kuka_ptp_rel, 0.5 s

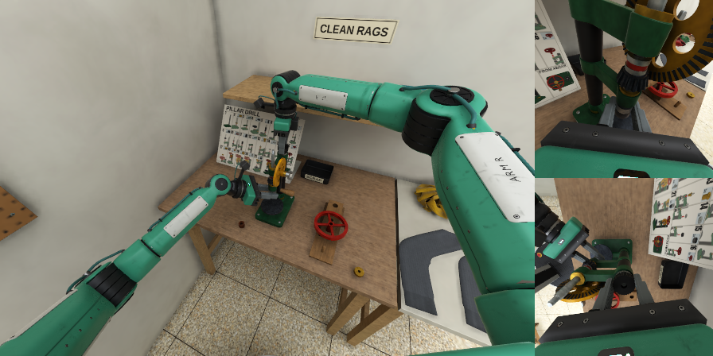R joints 100 17 -104 61 -76 85 -29, 746 -113 282, 0 0 -100, 94 -33 0, 37. L joints 43 17 -49 80 87 -49 -51, 668 -73 134, 18 -89 -41, -98 -20 0, 27. Torso joints 674. Head -5 42. Camera 140 -7 691, 74 -6 -67, -9 -100 0

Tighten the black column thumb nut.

R: PTP_REL {A1 1.53, A2 -0.30, A3 -3.15, A4 0.36, A5 2.50, A6 -1.90, A7 59.42}
R: GRIP(0.0)
L: PTP_REL {A1 -0.06, A2 0.02, A3 0.00, A4 0.03, A5 0.00, A6 0.03, A7 -0.04}
L: GRIP(0.0)
